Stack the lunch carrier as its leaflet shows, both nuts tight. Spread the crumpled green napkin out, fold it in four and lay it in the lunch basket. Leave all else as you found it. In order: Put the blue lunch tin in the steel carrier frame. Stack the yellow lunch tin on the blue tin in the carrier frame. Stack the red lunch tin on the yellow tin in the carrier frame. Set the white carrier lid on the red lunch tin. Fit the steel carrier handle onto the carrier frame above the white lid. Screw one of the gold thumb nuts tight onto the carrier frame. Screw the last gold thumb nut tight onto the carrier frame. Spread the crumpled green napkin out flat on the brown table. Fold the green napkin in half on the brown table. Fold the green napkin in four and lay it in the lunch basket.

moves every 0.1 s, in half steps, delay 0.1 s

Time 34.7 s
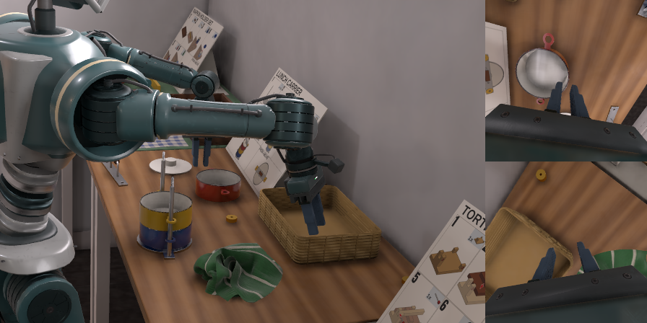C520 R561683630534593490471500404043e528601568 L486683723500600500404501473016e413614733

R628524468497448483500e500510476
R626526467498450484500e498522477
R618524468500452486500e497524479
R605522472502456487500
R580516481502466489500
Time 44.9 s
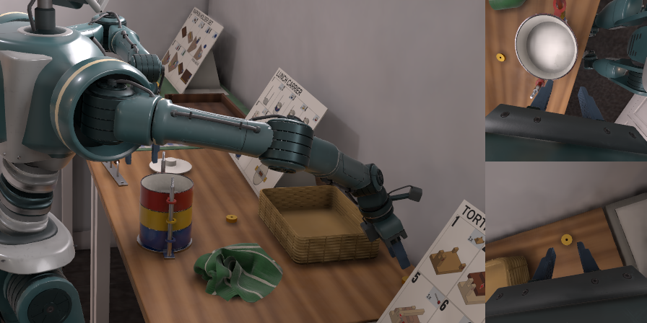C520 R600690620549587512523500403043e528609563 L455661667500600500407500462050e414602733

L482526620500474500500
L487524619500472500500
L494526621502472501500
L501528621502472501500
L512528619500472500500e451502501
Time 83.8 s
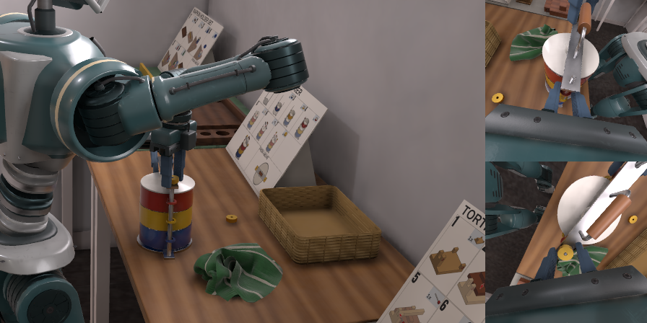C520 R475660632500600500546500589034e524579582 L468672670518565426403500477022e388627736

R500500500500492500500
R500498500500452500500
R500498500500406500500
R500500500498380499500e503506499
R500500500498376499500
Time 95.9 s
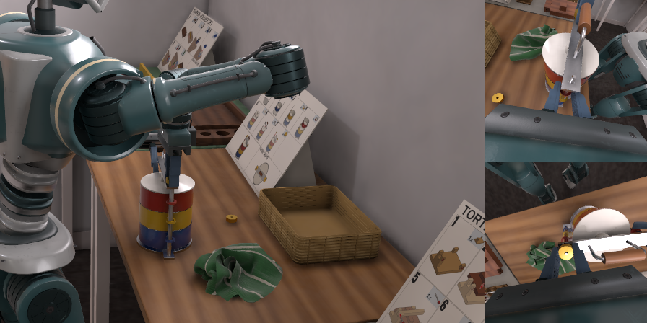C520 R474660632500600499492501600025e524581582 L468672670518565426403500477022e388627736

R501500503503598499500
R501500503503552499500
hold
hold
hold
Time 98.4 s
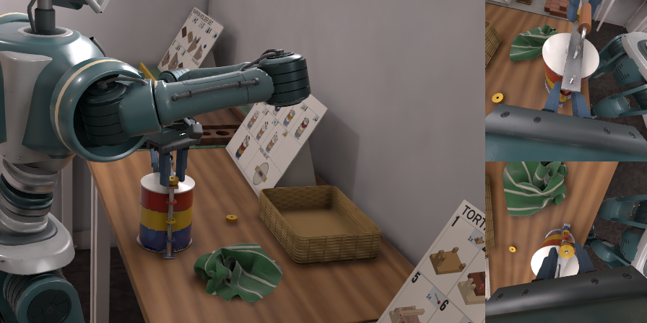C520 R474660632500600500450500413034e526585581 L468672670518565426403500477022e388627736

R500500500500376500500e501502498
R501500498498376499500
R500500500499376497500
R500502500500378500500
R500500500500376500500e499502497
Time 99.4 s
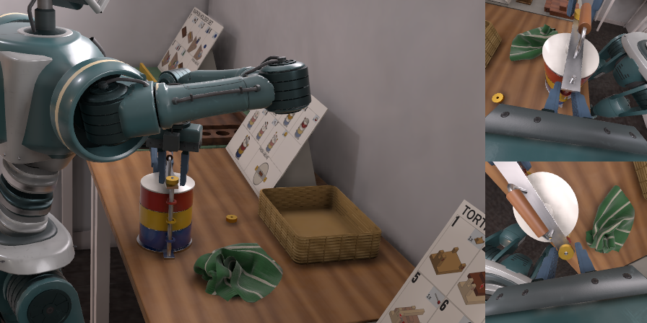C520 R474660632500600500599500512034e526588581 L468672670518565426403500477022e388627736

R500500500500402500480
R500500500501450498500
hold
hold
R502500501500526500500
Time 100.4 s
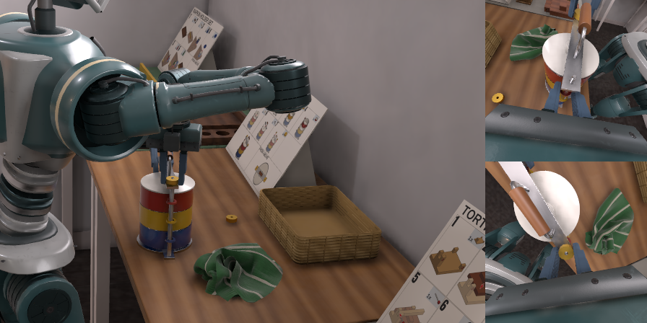C520 R475660632500600500596500474027e526587581 L468672670518565426403500477022e388627736

R500500500502618501500
R497500501501620503500
R497500501501616503500e499494502
R497500501501618503500
R499500502502618501500
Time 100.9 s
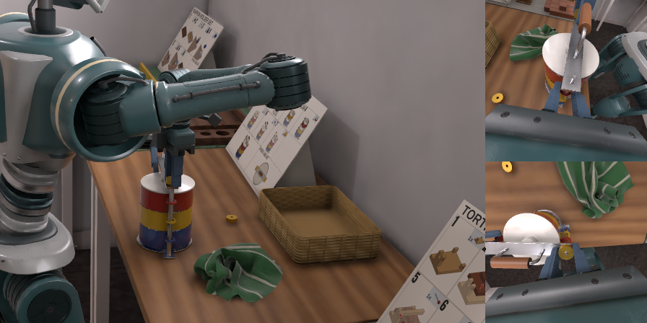C520 R475660632500600499526499403027e526586581 L468672670517565426403500477022e388626736

R499500502502618501500e498494499
R498500503502616501500
R498500503502618501500
R501500503503618499500
R501500503503620499500e497488501
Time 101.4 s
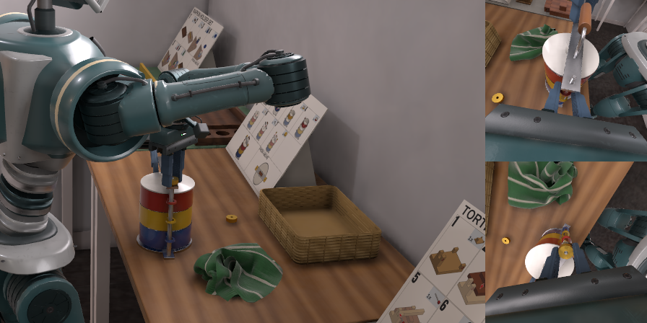C520 R474660632500600499430499429026e526585581 L468672670518565426403500477022e388627736

R501500503502620501500
R501500503502622501500
R502500501502620501500
R501500498500620500500e497490501
R501500498500594500500
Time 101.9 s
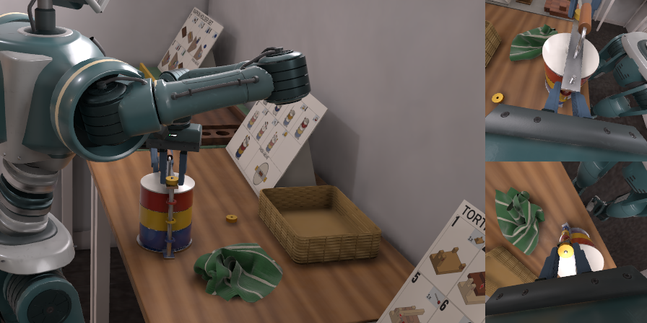C520 R474660632499600500403500526026e525583581 L468672670518565426403500477022e388627736

R500500500500550500500
hold
hold
hold
R500500500500540500500
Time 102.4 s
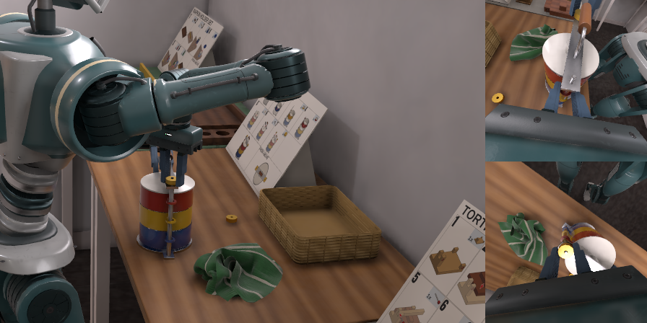C520 R474660632500600500411500546027e525582581 L468672670518565426403500477022e388627736

R500498500500572500500
R500498500500560500500
hold
hold
hold
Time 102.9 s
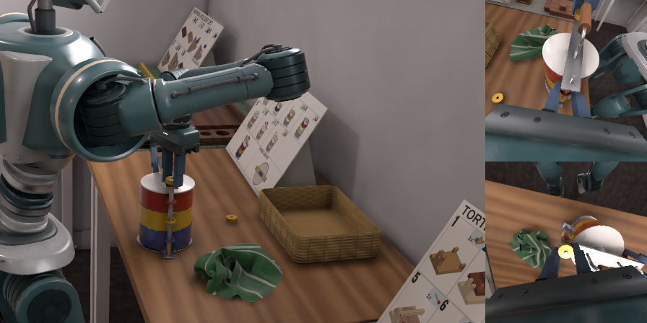C520 R475660632500600500432500574027e525582581 L468672670517565426403500477022e388627736

hold
hold
R497498501
hold
hold
R499498502500538500500
R499498502502572501500e497490501
R497498501502560501500
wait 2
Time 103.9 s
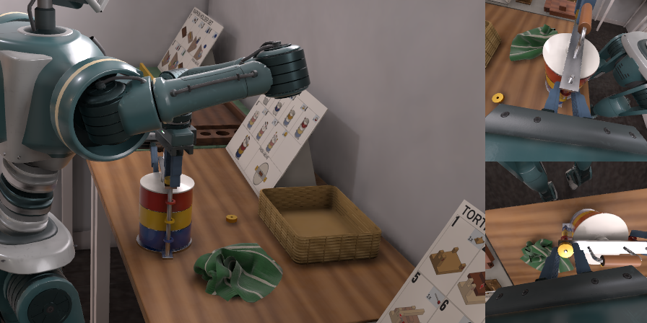C520 R474660632500600500460500592026e525581581 L468672670517565426403500477022e388627736

hold
R502498501500546500500
R502498501500590500500
R499500502500612500500e499490502
R498500503502606501500
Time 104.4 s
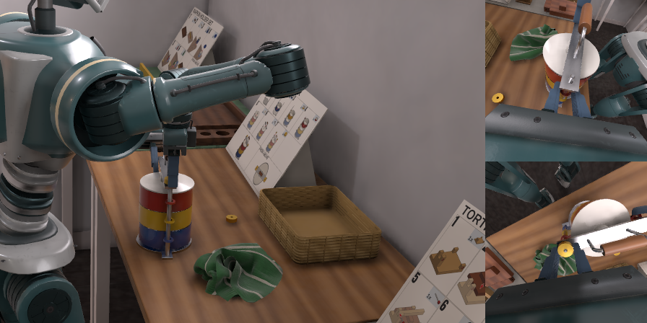C520 R475660632500600499508501600028e524580582 L468672670517565426403500477022e388627736

R498500503502570501500
hold
hold
hold
R501500506502502501510 L500500500498500499516
hold
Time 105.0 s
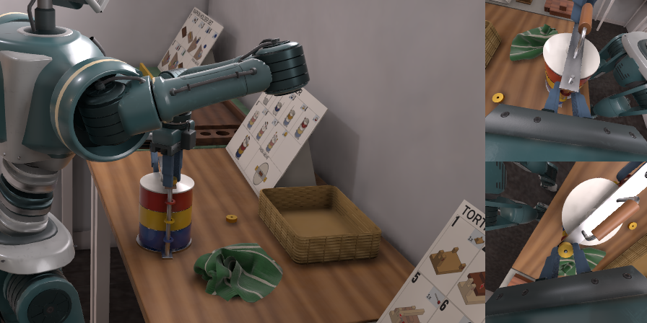C520 R474660632500600499537501593026e524580582 L468672670518565426403500477022e388627736

hold
hold
hold
hold
R500486500 L498492511
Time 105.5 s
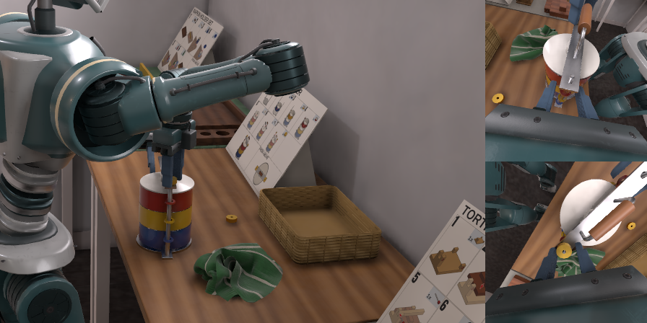C520 R474660633499600500538500592036e524580582 L468672670518564425403501477038e388627736

R498460499 L493476529
R501444496502504504503 L494460549502498501505
R504444491506510513500 L498452564503496502500e479466510
R511466481514518529500e507508396 L519468558511482505500e489464512
R517500468525528546500e507550343 L548502537524458511500
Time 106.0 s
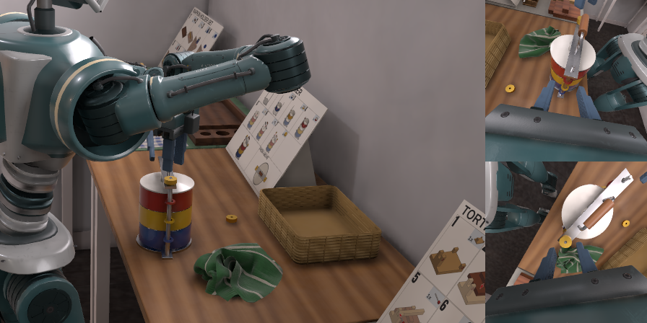C520 R475649631490599505544500590039e524577569 L468663683521567429404500472043e384620738

R521526461534536557500 L570530518535438516500
R520536463540540558500 L579544507537430520500
R519540472544542556500 L582550507534426525500
R513546485549540552500 L582552507530424530500
R510550492553540547500 L582552507527422535500
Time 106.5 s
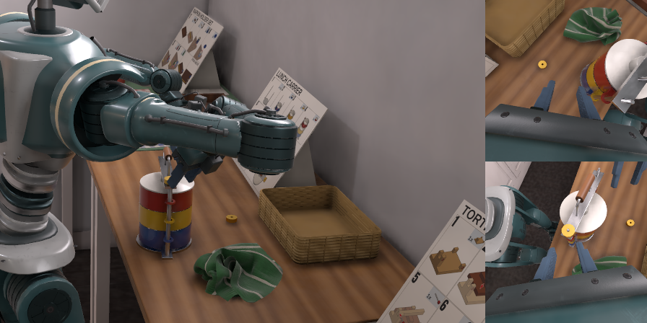C520 R479658623453574549573500569039e513601523 L487674686535589470437499422043e402617736

R508544498546534536500 L582550504524422540500
R508532503533524522500 L578550502518424541500
R505518503518512509500 L573550499513426542500
R503506502 L563544496505432539500
R500500500500500500500 L547532495502448530500
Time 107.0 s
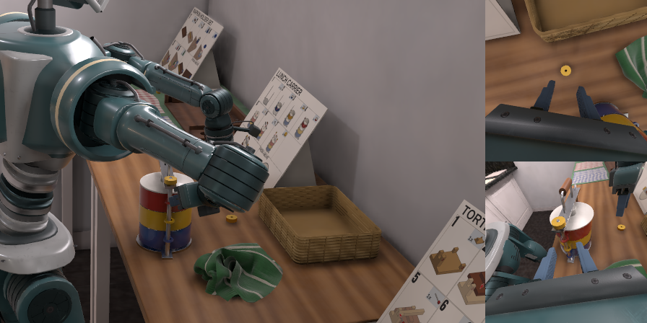C520 R481665623454549574584499554039e506607514 L507686686509600500498500400043e435619718

L529522496499466519500
L514510497499484509500
hold
L502500501500498500500
hold
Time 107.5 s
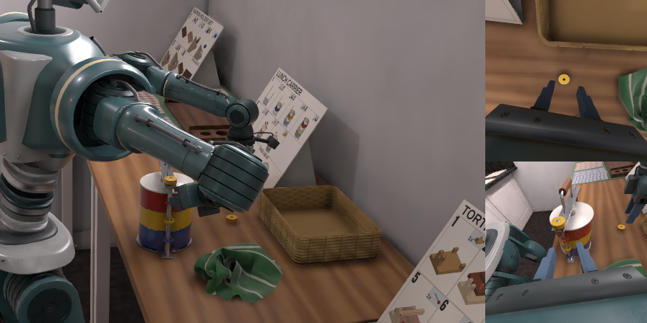C520 R481665623454550573584500554039e506606515 L511689685500600500514500401043e442621710

hold
hold
hold
L497522501
L493544503
L491558503
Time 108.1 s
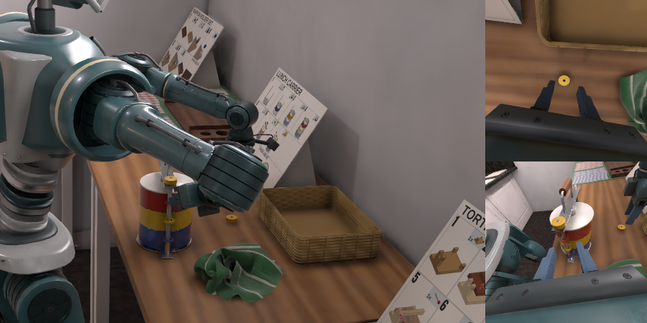C520 R481665623453550573584500554039e506606515 L510693685500600500514500401043e441623710

L493556503e497522493
L496550499
L500538500
L500524500
hold
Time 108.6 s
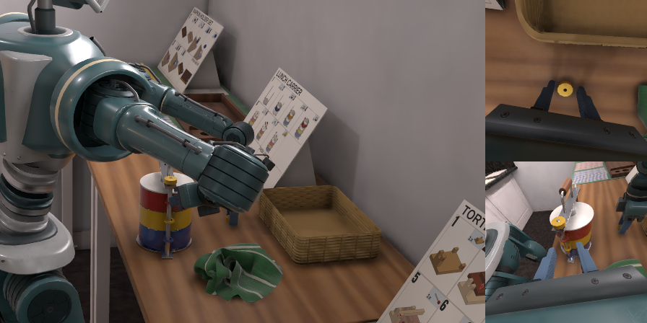C520 R481665623453550573584500554039e506607515 L509705686500600500514500401043e441628708

hold
L500500500500500500471
hold
hold
hold
hold
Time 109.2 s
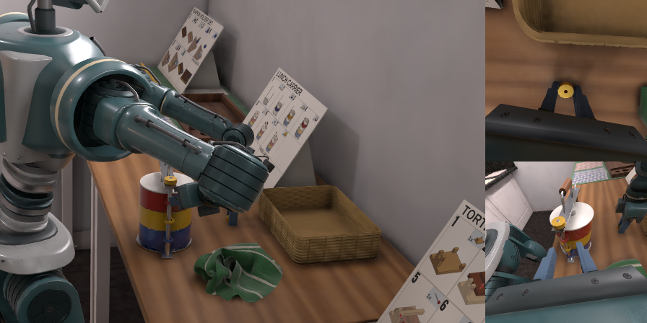C520 R481665623453550573584500554039e506607515 L509705686500600500514500401028e441628708

hold
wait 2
L497472501500498500500
L489442498500490500500
L468418493500462500500
L445408485499430502500e468458551
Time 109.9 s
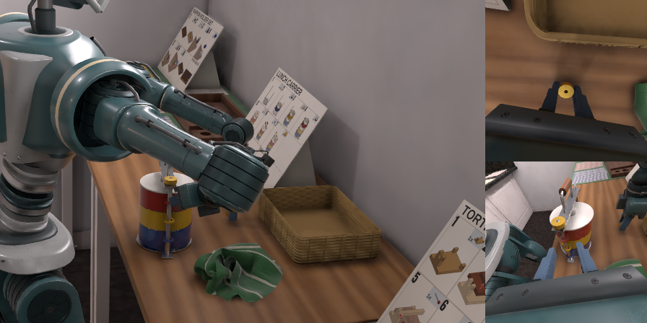C520 R481665623453550573584500554039e506607515 L508697685500600500520500402027e439624713

L433402484499414502500e463456552
L427398483501408503500e460456548
R500500500 L424400480502406501500
L422402479500406500500
L418408479499408502500
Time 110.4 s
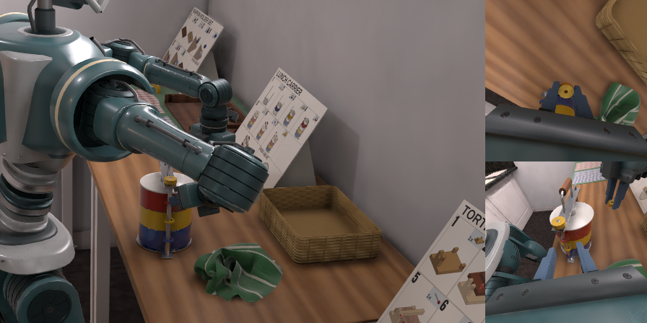C520 R481665623453550573584500554039e506607514 L491672681501600501583500444027e428614725

L415412479499408502500
L416420478501412503500e466466525
L422428479501418503500e472466520
L437446482499436502500e478468514
L457464488500456500500e487480508
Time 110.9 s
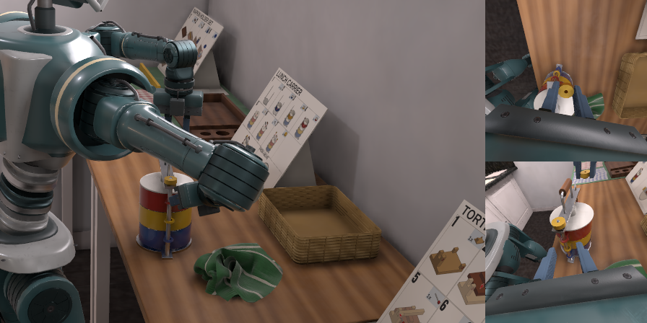C520 R481665623453550573584500554039e506606515 L470651675500600500599500516027e420606731

Re500500500 L479480496500478500500
hold
L498498499
hold
L501500498
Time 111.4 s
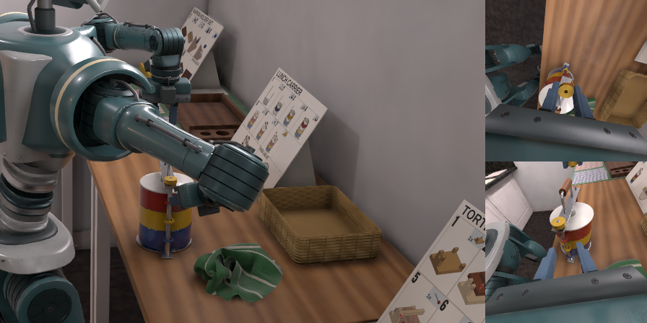C520 R481665623453550573584500554039e506606515 L466647674500600500595500530027e419604731

hold
hold
hold
L504520493
L509540487
L508542488
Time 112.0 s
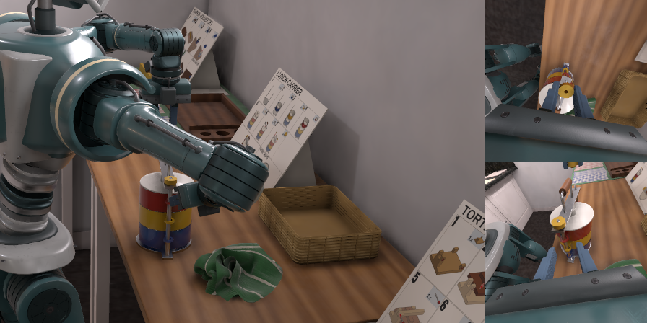C520 R480665623453550573584500554039e506606515 L467650673500600500595500530027e421606730

L504532493
L501524498500500500500
L500522500
L500514500
hold
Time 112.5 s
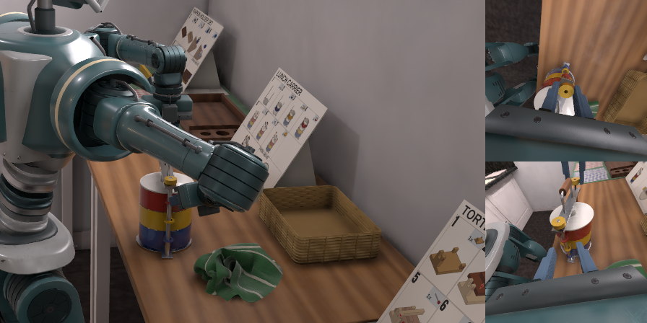C520 R481665623453550573584500554039e506606515 L468658672500600500595500530027e421609730

hold
hold
R485510519 L500508500
R470520538500498500500 L500514500500508500500
R464526546 L500512500499548502500
R472524539 L500506500499594502500
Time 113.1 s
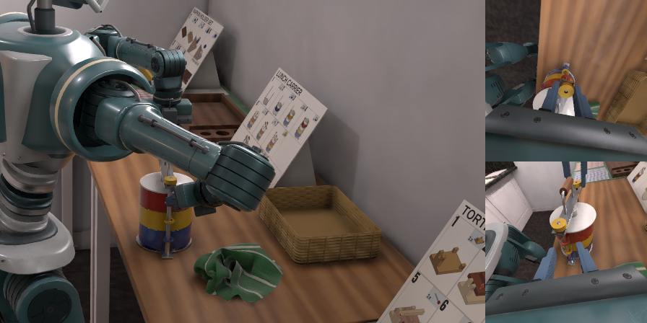C520 R477667628453550573584500555039e512608522 L468659672500600500597500525027e421610730

R478522533 L500506500499620502500
R481518528500500500473 L500506500499624502500
R489512519 L500506500499626502500
L500506500499624502500e499492502
L500506500499626502500
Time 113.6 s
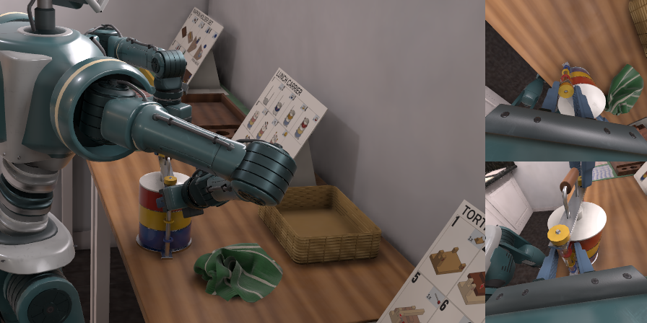C520 R472672635453550573584500554023e518610531 L468659672500600500570500429027e421609730

L500506500499626502500
L500506500500626500500
L500506500500626500500
L500506500499626502500
L500506500499626502500
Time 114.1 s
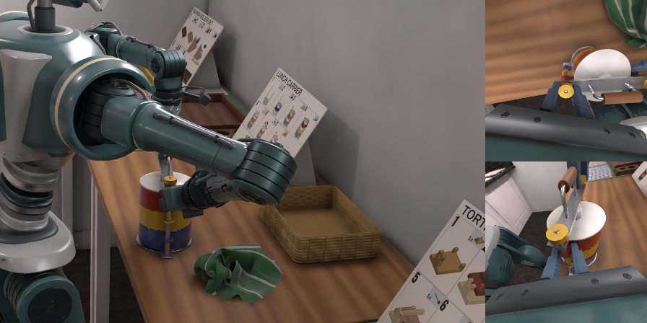C520 R472672635454550573585500553021e518610531 L468659672500600500468500405027e421608730

L500506500499628502500e503492499
L500506500500626500500
L500506500499624502500
L502506501499624502500
L502506501499626502500
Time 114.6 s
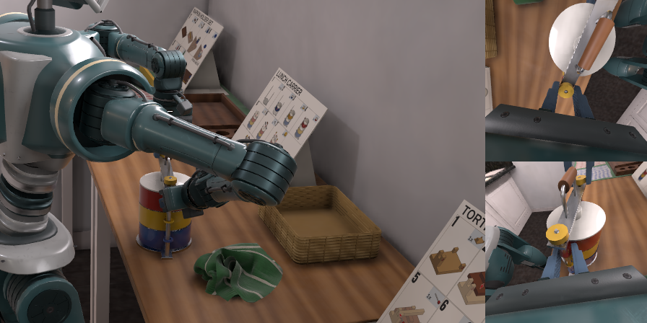C520 R472672635454550573584500553021e518610531 L468659672499600500401500487027e421607730

L502506501500626500500e499496502
L502506501500626500500
L502506501499626502500
L502506501499624502500
L502506501499626502500
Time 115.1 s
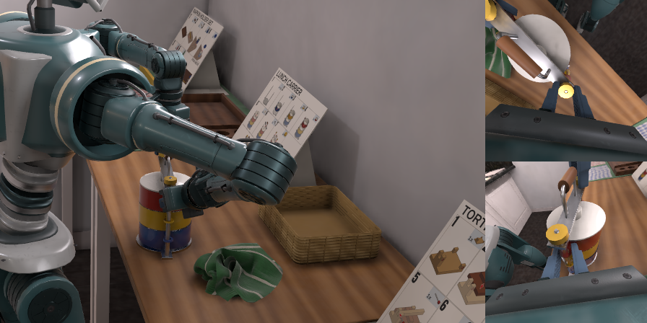C520 R472672635454550574585500553021e518610531 L468660672499600500443499582027e421606730

L502506501497628501500e500494500
L502506501497626501500
L502506501498626499500
L502506501500616500500
L500506500499576502500
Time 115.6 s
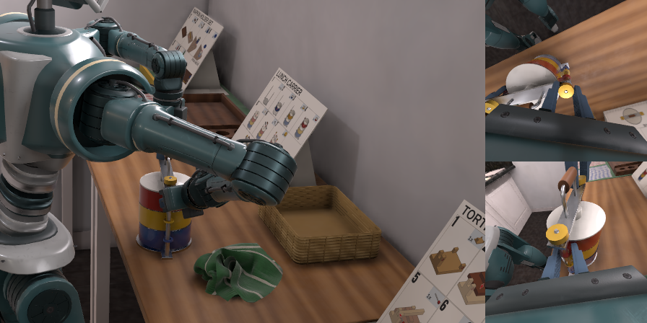C520 R472672635454550573585500553021e518610531 L468660672500600500549500587027e421605730

hold
hold
hold
L500506500500502500510
L500506500500502500507
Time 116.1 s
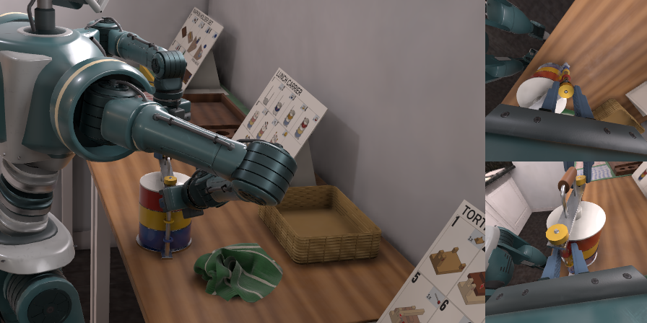C520 R472672635454550573585500553021e518610531 L468660672500600501568500574027e421605730

hold
L500500500
L500498500498472499500
L502498501500426500500
L502498501500390500500e499498502
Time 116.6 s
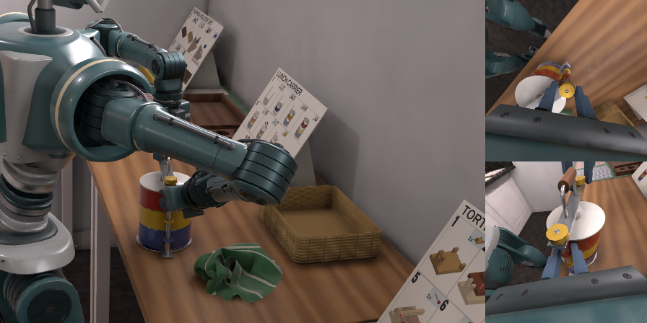C520 R472672635454550574584499553021e518610531 L468660672499600500549500587034e421606730

L500498500501378498500
L499498502501376498500
L499500502500374500500
L500502500500376500500e499500502
L500502500500376500500
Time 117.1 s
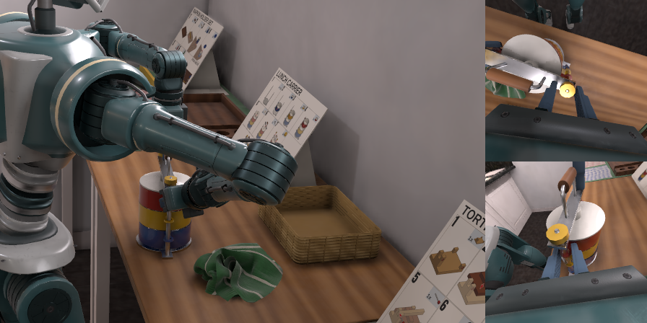C520 R472672635454550574584499554021e518610531 L468660672499600500445500583034e421606730

L500500500501376498500
L499500502503374499500
L499500502502376501500
L500500500500378500500e499500502
L500500500501376498500
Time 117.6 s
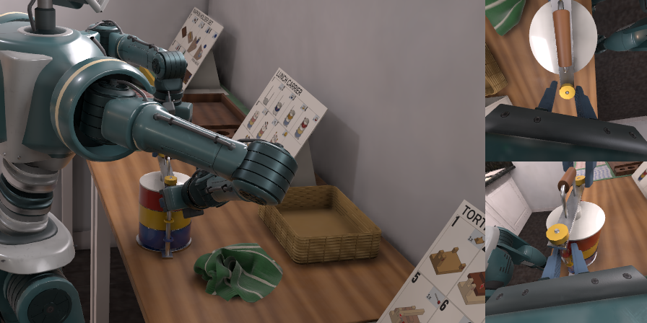C520 R472672635454550574584499553021e518610531 L468660672499600500401499489034e421607730

L500500500501374498500
L500500500500376500500
L499500502500376500500e500498500
L499500502500374500500
L499500502501376498500
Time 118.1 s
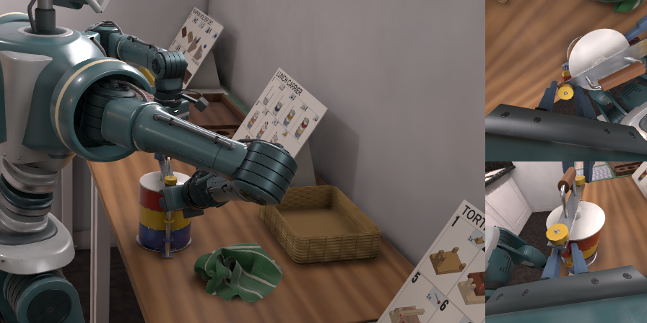C520 R472672635454549574584499554021e518610531 L468660672499600500467500406034e421607730

L500500500501376498500
L500500500500376500500
L500500500500376500500
L499500502500376500500e501500498
L500500500501376498500
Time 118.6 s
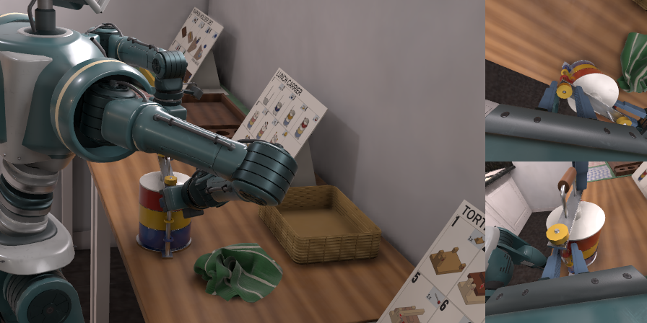C520 R472672635454549574584499553021e518610531 L468660672499600500569501428034e421609730

L500500500501376498500
L500500500500376500500
L499500502500374500500
L499500502501402498480
L499502502501450498500
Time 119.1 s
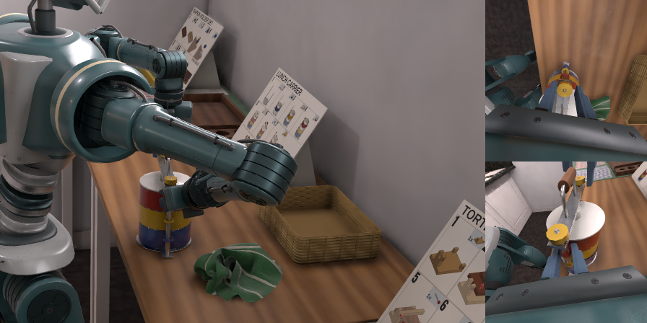C520 R472672635454549574584499553021e518610531 L468660672499600500597500524032e421611730

L500500500
hold
L503500499498526499500
L503500499498574499500e500490500
L503500499500612500500
